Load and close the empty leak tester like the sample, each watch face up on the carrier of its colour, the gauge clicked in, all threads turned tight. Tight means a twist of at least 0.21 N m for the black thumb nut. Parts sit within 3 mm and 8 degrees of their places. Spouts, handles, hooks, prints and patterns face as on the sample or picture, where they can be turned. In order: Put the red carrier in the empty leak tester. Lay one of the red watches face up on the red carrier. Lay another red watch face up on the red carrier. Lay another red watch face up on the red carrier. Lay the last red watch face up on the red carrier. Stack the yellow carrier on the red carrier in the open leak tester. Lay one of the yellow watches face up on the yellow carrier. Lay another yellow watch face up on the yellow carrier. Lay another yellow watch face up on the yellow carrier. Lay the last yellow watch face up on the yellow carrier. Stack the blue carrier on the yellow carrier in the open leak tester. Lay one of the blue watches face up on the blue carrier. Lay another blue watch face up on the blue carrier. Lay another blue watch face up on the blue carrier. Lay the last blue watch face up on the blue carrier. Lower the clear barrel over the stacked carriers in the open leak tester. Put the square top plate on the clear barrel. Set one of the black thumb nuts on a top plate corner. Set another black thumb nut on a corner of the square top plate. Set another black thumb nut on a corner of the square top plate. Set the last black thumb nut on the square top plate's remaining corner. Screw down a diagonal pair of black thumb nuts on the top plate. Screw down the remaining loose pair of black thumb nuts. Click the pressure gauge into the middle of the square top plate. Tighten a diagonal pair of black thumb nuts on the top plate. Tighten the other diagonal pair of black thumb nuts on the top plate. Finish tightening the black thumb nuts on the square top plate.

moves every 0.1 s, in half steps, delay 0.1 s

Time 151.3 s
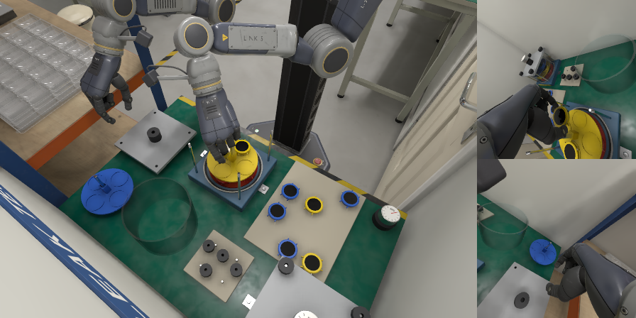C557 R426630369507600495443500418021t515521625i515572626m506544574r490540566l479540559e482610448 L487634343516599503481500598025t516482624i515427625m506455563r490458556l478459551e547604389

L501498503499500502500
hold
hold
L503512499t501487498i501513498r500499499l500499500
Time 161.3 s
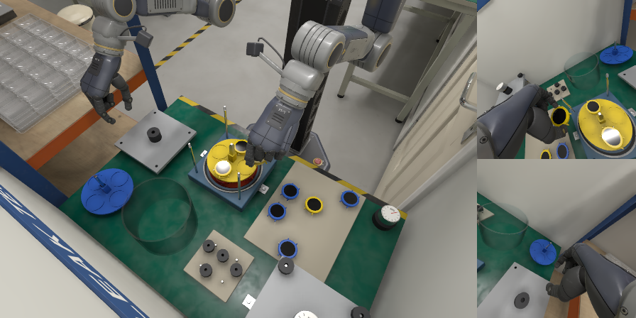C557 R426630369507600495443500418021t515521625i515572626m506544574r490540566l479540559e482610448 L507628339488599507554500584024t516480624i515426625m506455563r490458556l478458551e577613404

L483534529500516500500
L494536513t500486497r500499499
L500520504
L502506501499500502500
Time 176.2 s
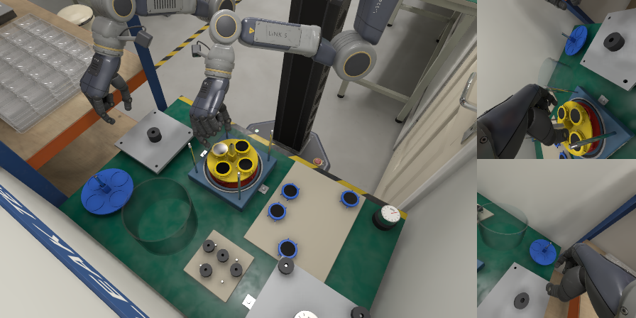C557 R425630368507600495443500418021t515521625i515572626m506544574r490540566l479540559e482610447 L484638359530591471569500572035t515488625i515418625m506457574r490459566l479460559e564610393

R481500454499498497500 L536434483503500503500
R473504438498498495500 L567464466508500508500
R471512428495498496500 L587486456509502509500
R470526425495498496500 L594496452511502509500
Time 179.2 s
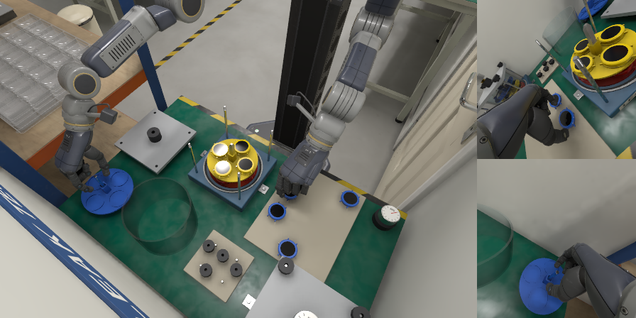C557 R411654335516598490446500416021t515521625i515572626m506544574r490540566l479540559e464592423 L530660335505600495572500569035t515488625i515418625m506457574r490459566l479460559e584612423

R501524503 L501498503
R501520503
R502514501
R504508502
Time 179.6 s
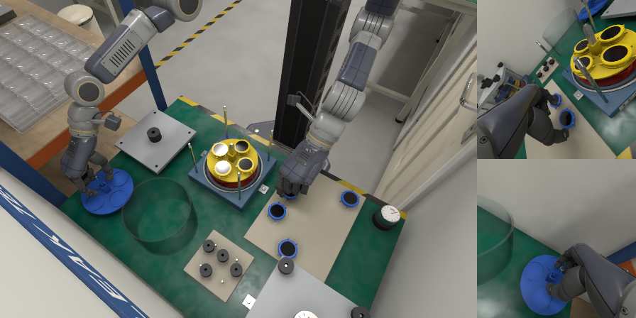C557 R411659335516598490446500416021t515521625i515572626m506544574r490540566l479540559e462590423 L530660335505600495572500569035t515488625i515418625m506457574r490459566l479460559e584612423

hold
hold
R501498503
Rt500505500i500494500
Ri500493500
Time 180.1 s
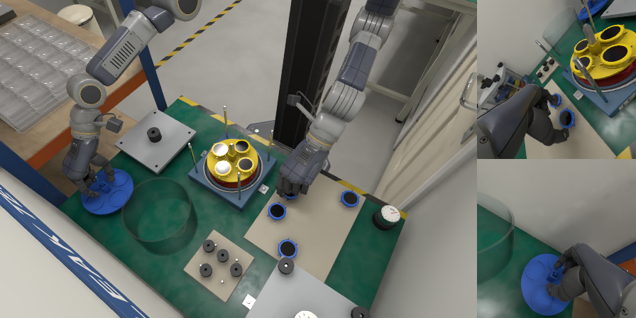C557 R412660335516598490446500416021t515521625i515572626m506544574r490540566l479540559e462590423 L530660335505600495572500569035t515488625i515418625m506457574r490459566l479460559e584612423

Rt500505500i500493500
Rt500505500i501493500
Rt500505500i501493500
Rt500505500i501493500
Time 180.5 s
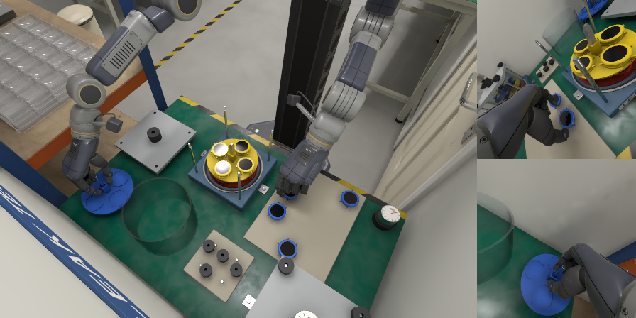C557 R411660335516598490446500416010t515528625i516563626m506544574r490540566l479540559e462590423 L530660335505600495572500569035t515488625i515418625m506457574r490459566l479460559e584612423

Rt500505500i501493500
Rt500503499i500495498
Rt500510497i501489496m500500498r500500498l500500499
Rt501517494i502483493m500500497r500500497l500500497
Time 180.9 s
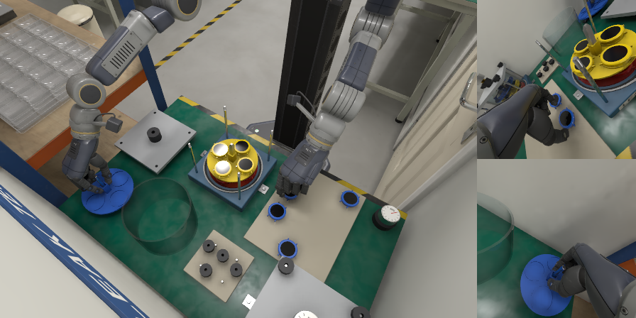C557 R411660335516598490446500416006t515530625i516559626m506544574r490540566l479540559e462590423 L530660335505600495572500569035t515488625i515418625m506457574r490459566l479460559e584612423

R501494503t502520493i503482492m500500497r500500497
R501480503i503481492m500500497r500500497l501500497
R502462501m500500497r500500497
R502444501m500500497r500500497l501501498
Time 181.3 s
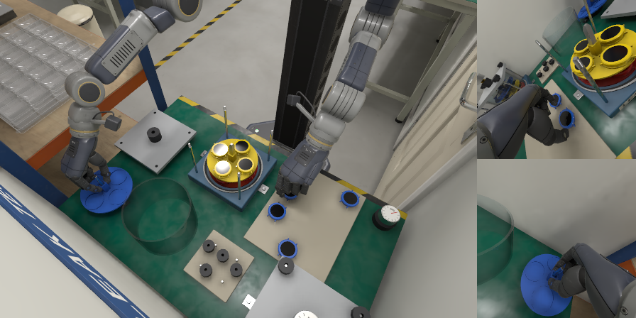C557 R411658335516598490446500416004t515532624i516558625m507544570r490540562l479540556e463591423 L530660335505600495572500569035t515488625i515418625m506457574r490459566l479460559e584612423

R501430503m500500497r500500497l500500498
R503426503
R505426502m500500497r500501497l500500498e510498491
R520428504e518504495
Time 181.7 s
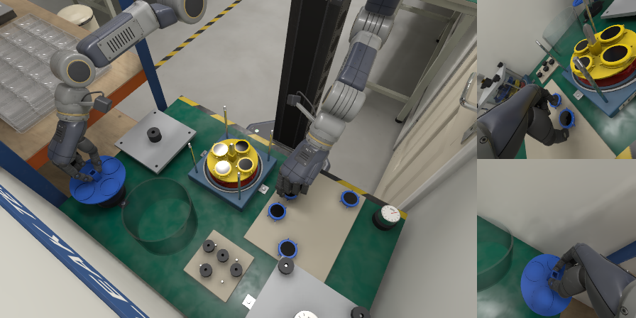C557 R412643335516598489446500416004t515532624i516558625m507544567r490540559l479540554e465593424 L530660335505600495572500569035t515488625i515418625m506457574r490459566l479460559e584612423

R538432508m500500497l500501498
R566444514500502500500
R590452520m500501498r499501499l500501499
R600458522500502500500
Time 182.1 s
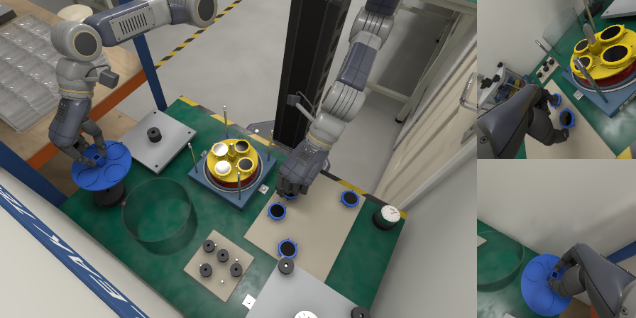C557 R422630337516598489445499417004t515532624i516558625m507544564r490541557l478541551e471597426 L530660335505600495572500569035t515488625i515418625m506457574r490459566l479460559e584612423

R600458520501504498500
R600466520r500502499
R602476521
R607486521
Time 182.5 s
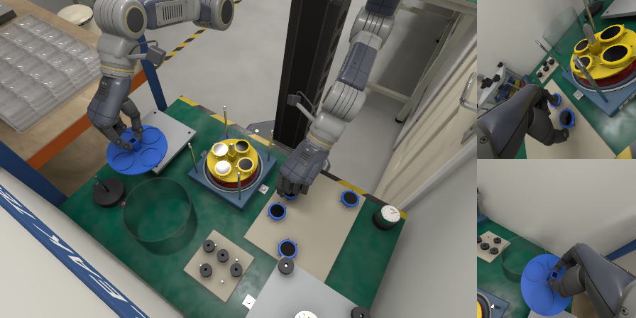C557 R444622342516598489443500418005t515532624i516558625m507545563r490543556l478541551e481604432 L530660335505600495572500569035t515488625i515418625m506457574r490459566l479460559e584612423

R608494522
R606498523
R606500523
R607500521
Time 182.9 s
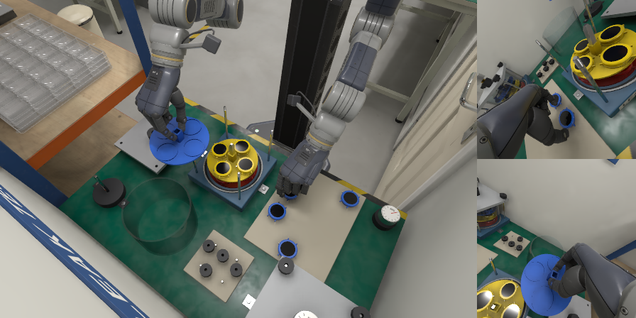C557 R467621347516598489443500418005t515532624i516558625m507545563r490543556l478541551e489608440 L530660335505600495572500569035t515488625i515418625m506457574r490459566l479460559e584612423

R604502522
R596510521
R580522518
R547536512
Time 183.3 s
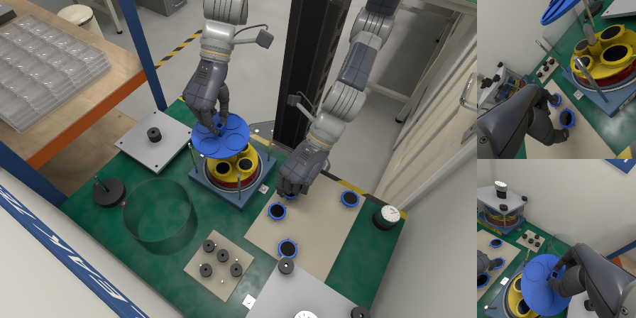C557 R489623351516598489443500418005t515532624i516558625m507545563r490543556l478541551e493610447 L530660335505600495572500569035t515488625i515418625m506457574r490459566l479460559e584612422

R517544505
R502532501500500500500
R499514502
hold
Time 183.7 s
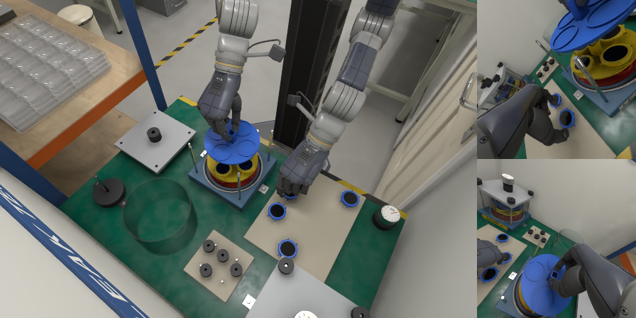C557 R493630352516598489443500418005t515532624i516558625m507545563r490543556l478541551e494612451 L530660335505600495572500569035t515488625i515418625m506457574r490459566l479460559e584612422

hold
hold
R499498502
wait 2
R499498502
R497498503
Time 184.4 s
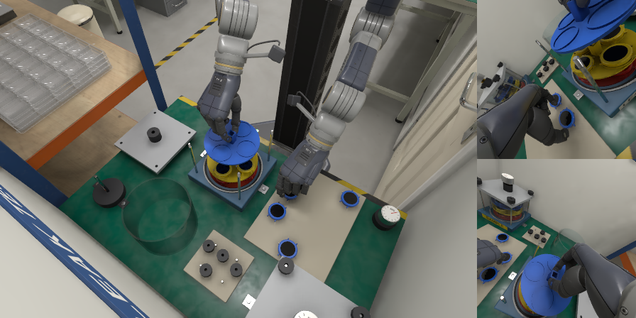C557 R493631352516598489443500418005t515532624i516558625m507545563r490543556l478541551e494612452 L530660335505600495572500569035t515488625i515418625m506457574r490459566l479460559e584612422

hold
hold
hold
R501502503500502500500
R500506500499504502500
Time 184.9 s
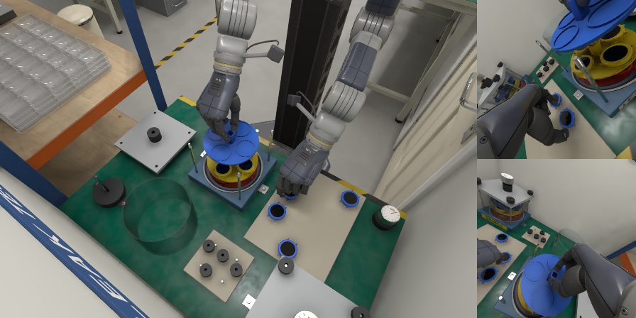C557 R493630352516598489443500418005t515532624i516558625m507545563r490543556l478541551e493612452 L530660335505600495572500569035t515488625i515418625m506457574r490459566l479460559e584612422

R500508500499504502500
R501508503
R501510503
R501510503
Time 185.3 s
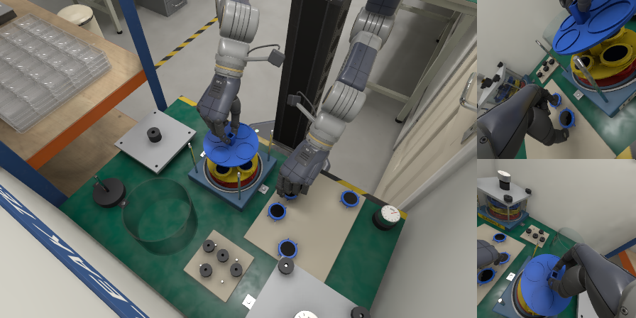C557 R493632352515598488441499419005t515532624i516558625m507545563r490543556l478541551e494612452 L530660335505600495572500569035t515488625i515418625m506457574r490459566l479460559e584612422

R499510502
R499510502
R499506502
hold
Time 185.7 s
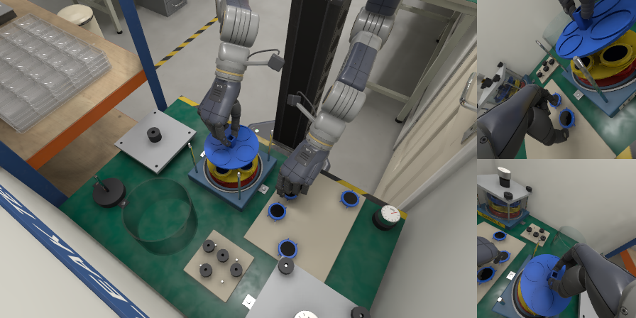C557 R493635352515598489441499419005t515532624i516558625m507545563r490543556l478541551e493612453 L530660335505600495572500569035t515488625i515418625m506457574r490459566l479460559e584612422

hold
R499510502
R501522503
R501526503
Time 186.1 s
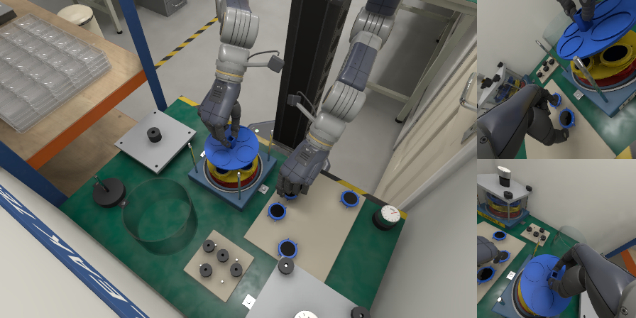C557 R493636352515598488441499419005t515532624i516558625m507545563r490543556l478541551e493612453 L530660335505600495572500569035t515488625i515418625m506457574r490459566l479460559e584612422

R499524502
R499518502
R499512502
R499506502
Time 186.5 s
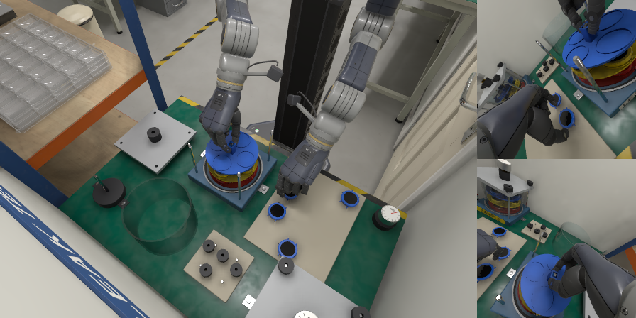C557 R493641352515598488441499419005t515532624i516558625m507545563r490543556l478541551e493612455 L530660335505600495572500569035t515488625i515418625m506457574r490459566l479460559e584612422

hold
hold
hold
R499500502t502510497i502490497 L501508503t500497500i500503500
Rt500499500i500499500 L501518503t500493499i500507499m500500497r500500498l500500498
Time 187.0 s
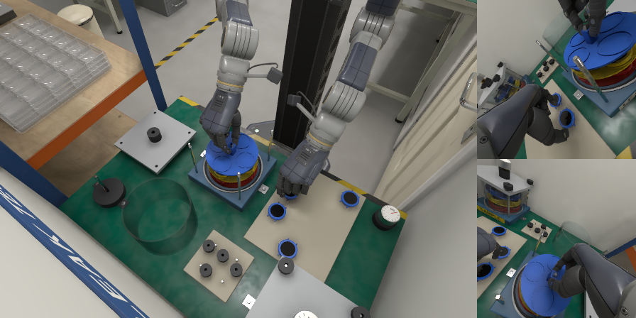C557 R493642352515598488441499419005t515532624i516558625m507545563r490543556l478541551e493612455 L530660335505600495572500569035t515488625i515418625m506457574r490459566l479460559e584612422

Rt500499500i500502500 L499522502t500498500i500502500m499500500r500501500l500501500
Rt500498500i500503500 L500524500m500500501r500500501
Rt500497500i499504500 L500520500
Rt500493500i499509500m500500502r500499502l500499501 L501514503l500500501
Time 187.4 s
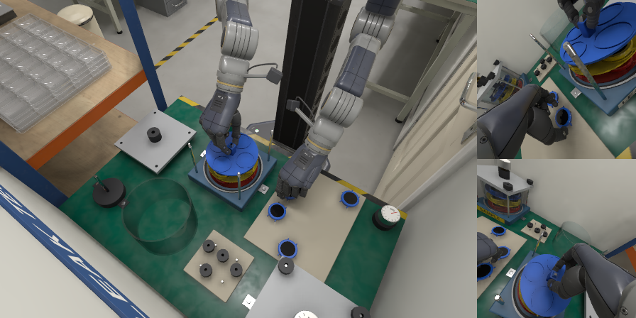C557 R492642352515598488441499419008t515529624i516560626m507545563r490543556l478541551e493612455 L530665335505600495572500569030t515484624i515422625m506457574r490460565l479461559e584612422

Rt500491500i499511500m500499506r500496503l501497503 L501508503
Rt500495500m500499504r500499505l500498505
Rm500498505r500499503
Rm500499504r500500502l500500502
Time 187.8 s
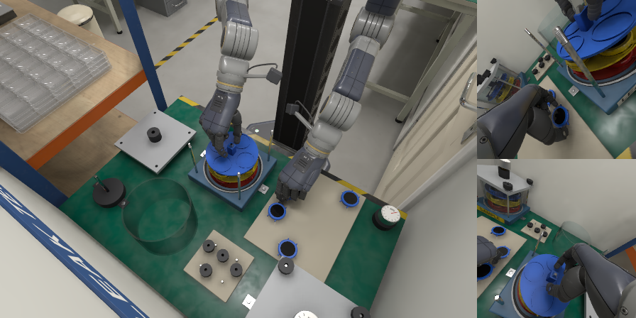C557 R492643352515598488441499419021t515521624i515571626m507544568r490540559l478539554e493612455 L530667335505600495572500569031t515485625i515421625m506457574r490459566l479461560e584612422

Rm499500506r500501504l501500502 Lt500496500i500504500
Rm499501503r500501504 Lt500495500i500505500
Rm500500502l501500502 Lt500495500i500505500
Rm500500501r500499502l500500502 Lt499500500i500501500
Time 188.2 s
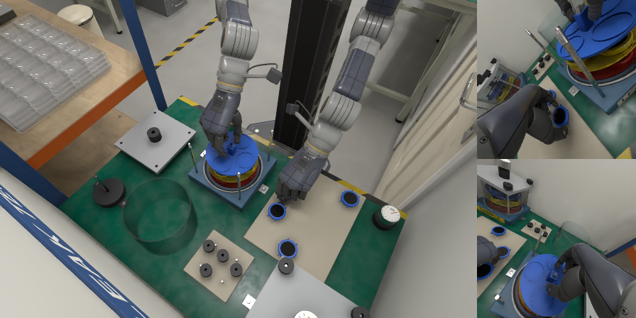C557 R492643352515598488441499419022t515521624i515572626m506543573r490541564l479539557e493612455 L530667335505600495572500569027t515482625i515424626m506457574r490459566l479461560e584612422

Lt500495499i501506499m500500499r500500499l500500499
Lt500489498i501511498m500500497r500500497l501500497
R501496503 Lt501485497i501515497
R501490503 Lm500500497r500500497l501499497
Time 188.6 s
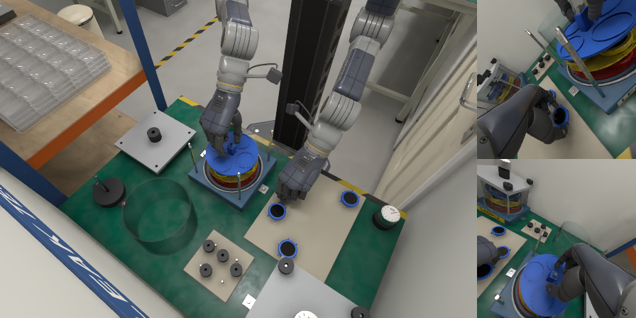C557 R492643352515598488441499419022t515521624i515572626m506543574r490541566l478539559e493612455 L530667335505600495572500569025t515481624i515425625m506456573r490459565l479461558e584612422

R501482503 Lt502485497i502515497m500500497r500500497l501499497
R499472502 Lm500500497
R499462502 L499496502m500500497r500500497l500500498
R491444505 L499482502
